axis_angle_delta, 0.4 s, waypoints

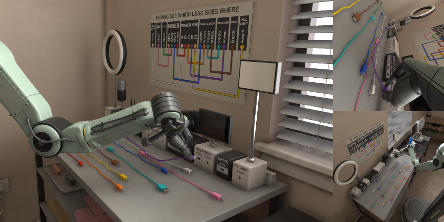R 689 -224 870, 56 -5 -83, 23 97 10, 0, tips 19 43 148, 22 70 150, 8 54 76, -14 52 67. Base. Camera 209 -1006 1217, 44 87 -22, 89 -45 3

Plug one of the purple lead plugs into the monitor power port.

position: 1.5 -1.7 -1.1; rotation: 0.01 0.03 1.00 15.3; gripper: 0.0; thumb: 0.2 1.2 -0.4; index: 0.2 -1.2 -0.5; middle: 0.0 0.0 0.0; ring: 0.0 0.0 0.0
